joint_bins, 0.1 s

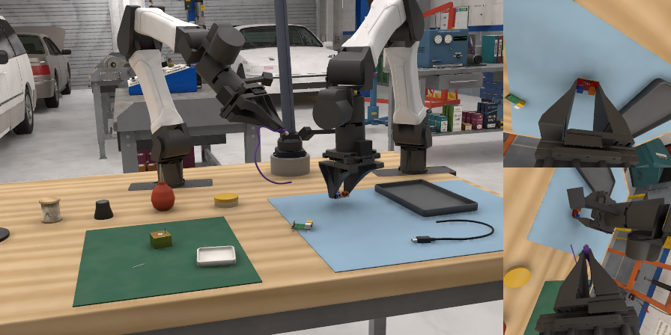R joints 34 -28 133 29 75 74, 264 -62 161, 43 60 -68, 37 57 73, 8. L joints 41 21 101 57 93 64, 295 53 26, 5 2 -100, -38 92 0, 34. Camera 1370 -214 341, -97 8 -23, 9 100 -3

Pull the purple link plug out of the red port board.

128 128 128 128 128 128 13 128 129 130 126 128 129 102
